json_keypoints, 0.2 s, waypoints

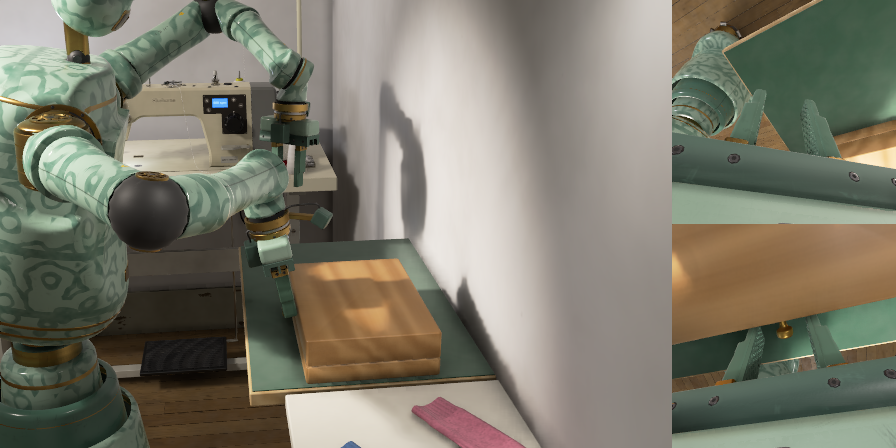R 434 -268 65, 20 0 -98, -1 -100 0, 45. L 472 119 157, -6 -7 -100, 78 -62 0, 38. Base. Camera 327 -1482 619, 14 93 -33, 99 -15 0
{"right": {"points": [409.7, -267.5, 183.0, 433.9, -235.2, 65.5, 433.3, -299.9, 65.3]}, "left": {"points": [479.5, 127.8, 277.0, 495.1, 101.2, 157.4, 449.8, 137.1, 157.5]}, "base": [0.0, 0.0, 0.000]}

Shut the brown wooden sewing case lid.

{"right": {"points": [408.1, -271.5, 213.4, 432.5, -239.3, 95.9, 431.8, -303.9, 95.8]}, "left": {"points": [479.4, 128.0, 277.0, 495.1, 101.3, 157.5, 449.8, 137.2, 157.6]}}
